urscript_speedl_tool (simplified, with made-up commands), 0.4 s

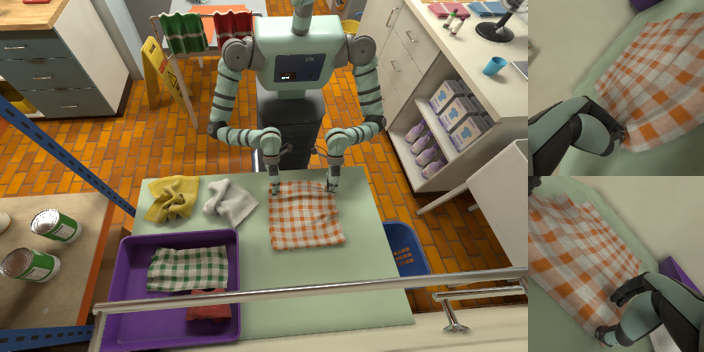R 52 862 450, 0 100 -5, 8 -5 -100, 40, tips 12 13 104, 18 64 105, 3 67 105. L 270 863 448, 1 100 -6, -7 6 100, 0, tips 13 -41 101, 14 -50 105, 4 -43 102. Base. Camera 1716, 1 86 50, 100 -1 0

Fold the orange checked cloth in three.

right: speedl(in_tool([-0.002, 0.006, 0.000, 0.00, 0.00, 0.00]), a=5)
right: rq_move(164)
right: set_thumb([-0.001, 0.010, 0.000])
right: set_index([0.000, -0.009, 0.001])
right: set_middle([0.000, -0.014, 0.001])
left: speedl(in_tool([0.000, 0.000, 0.000, 0.00, 0.00, 0.00]), a=5)
left: rq_move(255)
left: set_thumb([0.000, 0.000, 0.000])
left: set_index([0.000, 0.000, 0.000])
left: set_middle([0.000, 0.000, 0.000])
set_base([0.000, 0.000, 0.000])
